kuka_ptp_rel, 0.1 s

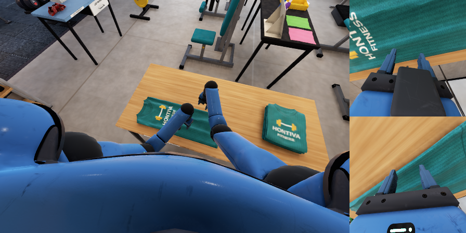R joints -8 29 61 0 -90 -137, 602 -142 88, 0 0 -100, -57 -82 0, 58. L joints -34 8 92 0 -100 -1, 417 -14 89, 0 0 -100, -57 -82 0, 58. Torso joints 780. Base. Camera 91 10 885, 43 6 -90, 15 -99 0

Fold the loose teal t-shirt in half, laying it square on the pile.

R: PTP_REL {A1 0.05, A2 -0.06, A3 0.10, A4 0.03, A5 -0.03, A6 -0.05}
L: PTP_REL {A1 -0.08, A2 0.02, A3 -0.01, A4 -0.03, A5 -0.01, A6 0.07}
SET_base({forward -4.9, left -15.5, turn_left 3.25})
